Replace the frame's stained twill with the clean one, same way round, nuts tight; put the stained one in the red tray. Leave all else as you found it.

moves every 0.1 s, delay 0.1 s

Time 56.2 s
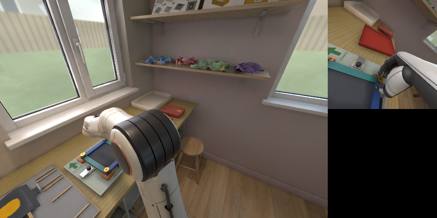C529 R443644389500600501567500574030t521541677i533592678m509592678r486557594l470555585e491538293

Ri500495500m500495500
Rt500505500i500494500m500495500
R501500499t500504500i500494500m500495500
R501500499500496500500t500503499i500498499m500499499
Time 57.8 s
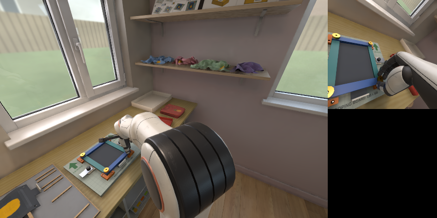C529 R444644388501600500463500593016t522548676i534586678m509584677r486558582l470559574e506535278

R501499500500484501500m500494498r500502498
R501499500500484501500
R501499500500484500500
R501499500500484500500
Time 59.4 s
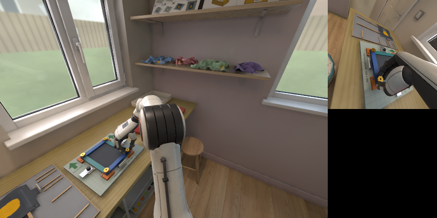C529 R443643388499600502418500443016t521548676i533586678m509584677r486560580l469559572e496546317

R501498499498473499500
R501496499
hold
R501497498499500499500
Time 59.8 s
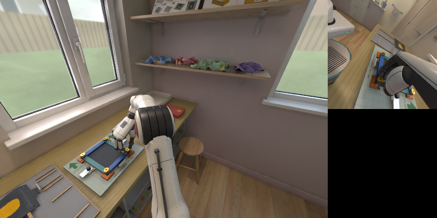C529 R443643388499600500433500426016t521548676i533586678m509584677r486560580l469559572e493550322

hold
R501498499
hold
R501499499t501510497i499493498m500496498
R502500498t500503499i500498499m500499499
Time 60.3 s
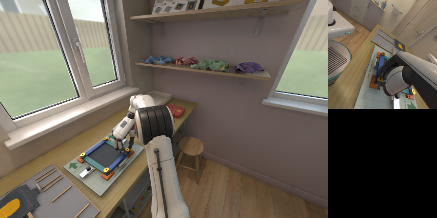C529 R444643388500600500433500425016t521548676i533586678m509584677r486560580l469559572e492550323

R503501498t500499500i500501500m500501500
Rt500499500i500502500m500501500
R502499499500505500500t500498500i500502500m500502500
R502500499500524500500t500498500i500502500m500502500
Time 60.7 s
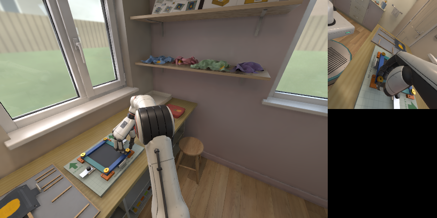C529 R444643388500600500433500426020t521546676i534588678m509586678r486560580l469559572e493550323

R502499499500543500500t500496500i500504500m500505500r500499502l500499502
R502498498501551500500m500506500r500499505l500498505
R501498499501551500500t501497500m500504500r500499505l500498504
R501499499501548501500m500501500r500498509l501498507
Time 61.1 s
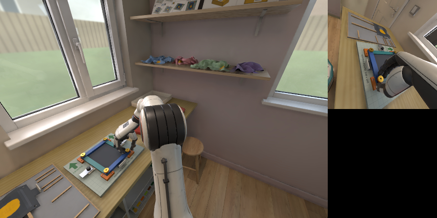C529 R444643388501600498401501488029t521542676i534592678m509593678r486559584l469557576e500541306

R501499499502545501500l501500505
R501498498502539500500r500499506l500500504
R501498498502531500500r500500503l500500502
R500499499502527500500r500500503l500500502
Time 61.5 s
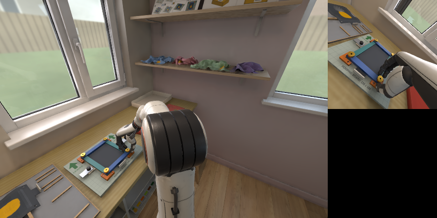C529 R444643388500600498409501541030t521541676i534592678m509592678r486557591l469557582e503537293

R500499499502527500500l501500502
R500499499502523500500l501499502
R500499499502518499500
R500499500501517499500
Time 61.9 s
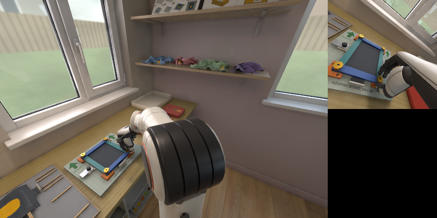C529 R444644388500600499432500573030t521541676i534592678m509592678r486557594l470556584e505535281

R500499499501516500500
R500499499501515500500
R500499499500516500500
R499499499500516499500
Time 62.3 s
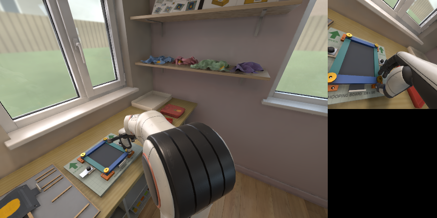C529 R444643388499600499452500588030t521541676i534592678m509592678r486557594l470556585e506535278

R499500500501516499500
R500500500501516500500
R500500499500516500500
R500500499500516499500
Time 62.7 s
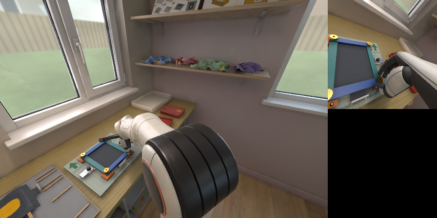C529 R444643388499600500472500596030t521541676i534592678m509592678r486557594l470556585e506535278

R500499500500516499500
R500499500500519499500
R500500499500526499500
R500500499500532500500
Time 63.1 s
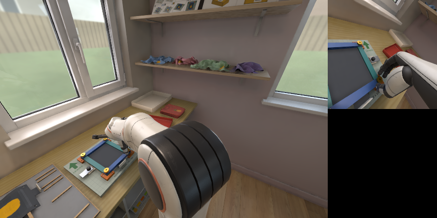C529 R444643388500600500506500600030t521541676i534592678m509592678r486557594l470556585e504535280

R500500500500537500500
R500501500499543499500
R500501500499541498500
R499501499499524499500
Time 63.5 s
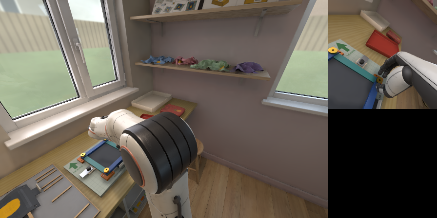C529 R444643388499600501561500579030t521541676i534592678m509592678r486557594l470556585e494537290

R500501499499508499500
hold
hold
R500500499t500503500i500496500m500497500
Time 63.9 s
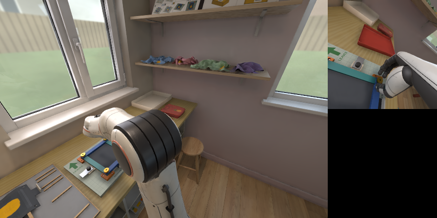C529 R444643388500600500567499574030t521541676i534592678m509592678r486557594l470556585e492538292

R499500499t500508500i500495500m500491500
Rt500509500i500495500m500496500
Rt500498500i500494500m500495500
Rt500499500i500499500m500499500
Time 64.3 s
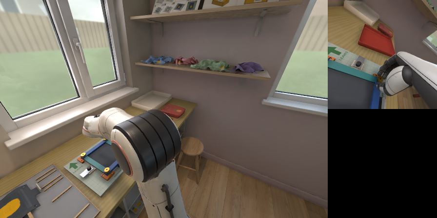C529 R444643388500600500567500575020t521546677i534587679m509587678r486557594l470556585e491538292

R501499500500496500500t501506498i499497498m500496498r500500498l500500499
R501499500500479500500t501513497i499495498m500495498r500500496l501500496
R501499499500462501500t501511497m500496498r500500496l501501496
R502499498500458501500t500511497m500495498r500500496l501501496
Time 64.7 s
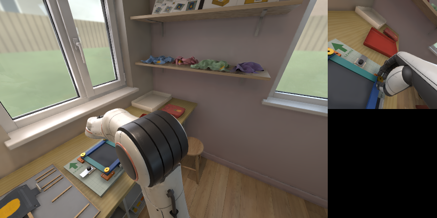C529 R444644388501600500541500591017t522547676i534586678m509585677r486557590l470556581e497536287

R501499499500461501500t500512497i498493498m500494498r500500496l501501496
R501499499500465501500t500513496i498492497m500493497r500500496
R501499499501472501500t500514495r500501496l500501497
R501499500501480501500r500501496l500501497
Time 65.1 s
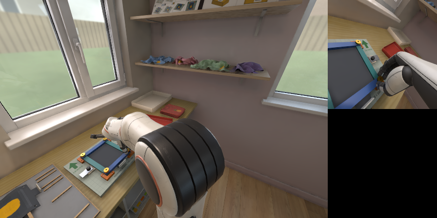C529 R444644388501600500490501600016t522547676i533586677m509584677r486557586l470557577e505535280

R501498500500483501500r499501496l500501497
R501498500500484501500
R501498500500484501500t500514496r499501497l500501498
R501498500500484501500
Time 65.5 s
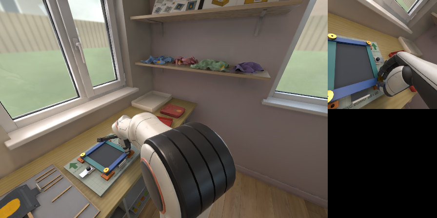C529 R444644388501600500466501594016t522548676i533586677m509584677r486558582l470558574e506535278

R501499500500484501500
R501499500500484501500t499514496r500502499l500501499
R501498500500484501500
R501499500500484501500
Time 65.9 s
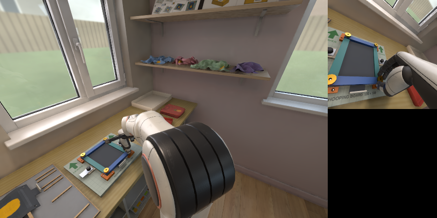C529 R444644388501600500443500582016t522547676i533586677m509584677r486560580l469560572e506535279

R501499500500484501500r500502499
R501499500500484501500
R501499500499483500500
R500499500499479500500
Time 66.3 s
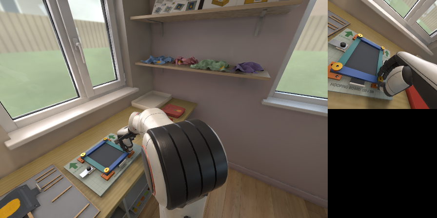C529 R444644388500600501427500568016t522548676i533586677m509584677r486561579l469560572e505535282

R500499500499475501500
R501499500499473501500
R501499499499469501500
R500499499499463500500
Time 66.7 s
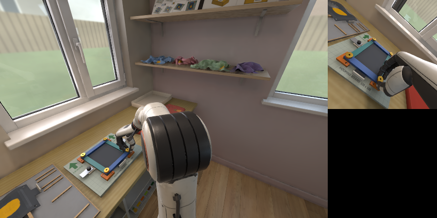C529 R444644388500600501404500529016t521547676i533586677m509584677r486561579l469560572e503537293

R500499499499458500500
R500499499498453500500
R501500499498450500500
R501500500498449499500
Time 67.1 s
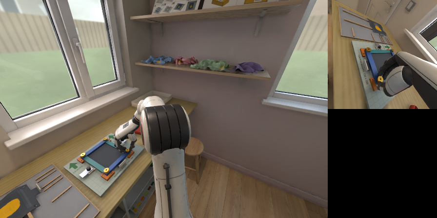C529 R444643388499600502405500470016t521548676i533586677m509584677r486561579l469560572e499541306

R501499499498454499500
R501498499497473499500
R501496499
R501496498498499498500
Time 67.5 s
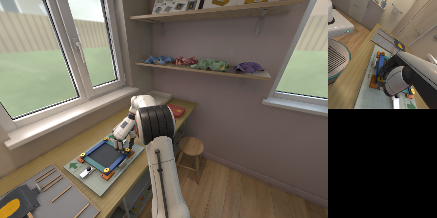C529 R444643388499600501433500425016t521548676i533586677m509584677r486561579l469560572e493550322

hold
hold
Ri499494498
R502500499t500506498i500497499m500497499
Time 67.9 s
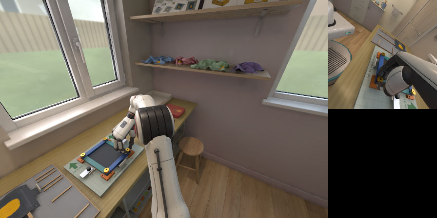C529 R444643388500600500434500425016t521548676i533586677m509584677r486561579l469560572e493550323

R503501498t500499500i500501500m500501500
hold
R502499498500504500500t500499500i500502500m500501500
R501500499500522500500t500498500i500502500m500502500
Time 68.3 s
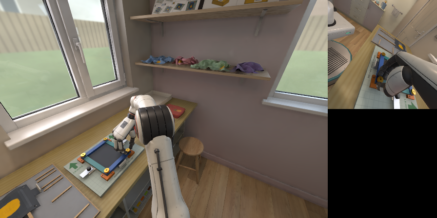C529 R444643388500600499433500426020t520546676i534587677m509586678r486561579l469560572e493550323

R501499499500541500500t500497500i500503500m500503500
R502498498501550500500
R502498498501552500500t501498500m500503500r500498503l501498503
R501499499502549500500i500502500m500503500r500498505l500498504
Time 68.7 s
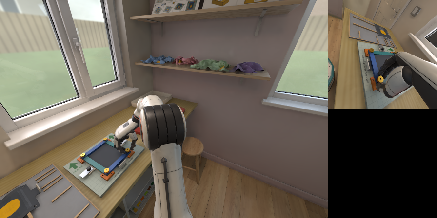C529 R444643388501600499403500477026t520543676i534590677m509589678r486561579l469560572e498543311

R501499499502546500500t501499500r500497510l501497508
R501498498502539501500l500499505
R501498498502532501500t500499501i500501501r500500505
R500499499502527500500r500500503l500500502
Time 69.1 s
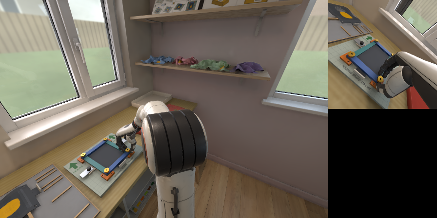C529 R444643388500600498408500540029t521542676i534592677m509592678r486558589l469557580e503537292

R500499499502526499500r500500503l501500502
R500499499501524500500l501500502
R500499499501519500500r500499502l501500502
R500499499501516500500r500499502
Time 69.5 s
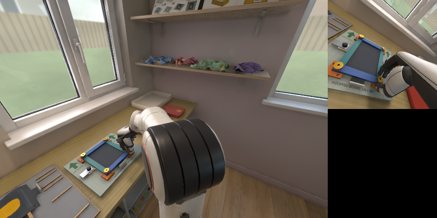C529 R444643388499600499429500571030t521541677i534592678m509592678r486558592l470557582e505536283

R500499499501516499500l500499502
R500499499501516499500
R500499499501515500500
R500499499501516500500
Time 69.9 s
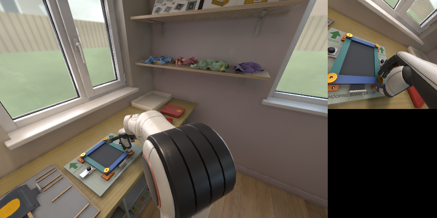C529 R444643388500600499448500586030t521541677i534592678m509592678r486557594l469556584e506535279

R500500500500516499500
R499500500500516499500
R500500500500516500500
R500500499500516500500
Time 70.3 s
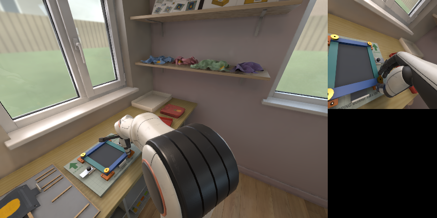C529 R444643388499600500474500597030t521541677i534592678m509592678r486557594l469556584e506535278

R500500499500517499500
R500499500500518499500
R500500500500525499500
R500500500500532499500
